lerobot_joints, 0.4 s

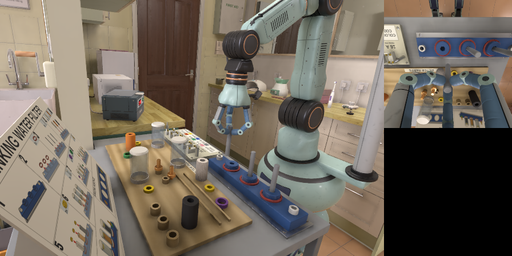R joints -1 -11 125 0 57 -58, 303 5 170, 0 0 -100, 52 86 0, 9, tips 0 -13 132, 10 6 132, -11 6 132. Torso joints 221. Base. Camera 719 475 382, -49 -82 -31, -87 50 6
{"j1.pos": -1.1, "j2.pos": -11.2, "j3.pos": 124.7, "j4.pos": -0.2, "j5.pos": 56.6, "j6.pos": -57.7, "grip.pos": 6, "thumb_x.pos": 0.0, "thumb_y.pos": -12.9, "thumb_z.pos": 132.1, "index_x.pos": 10.3, "index_y.pos": 5.9, "index_z.pos": 132.0, "middle_x.pos": -10.9, "middle_y.pos": 6.0, "middle_z.pos": 132.0, "t1.pos": 220.9, "forward.pos": 0.0, "left.pos": 0.0, "turn_left.pos": 0.0}

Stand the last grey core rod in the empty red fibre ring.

{"j1.pos": 1.8, "j2.pos": -13.4, "j3.pos": 133.2, "j4.pos": 0.1, "j5.pos": 50.6, "j6.pos": -60.7, "grip.pos": 0, "thumb_x.pos": 0.0, "thumb_y.pos": -9.2, "thumb_z.pos": 130.3, "index_x.pos": 4.1, "index_y.pos": 2.3, "index_z.pos": 127.9, "middle_x.pos": -4.6, "middle_y.pos": 2.4, "middle_z.pos": 127.8, "t1.pos": 220.9, "forward.pos": -0.2, "left.pos": 0.1, "turn_left.pos": 0.0}
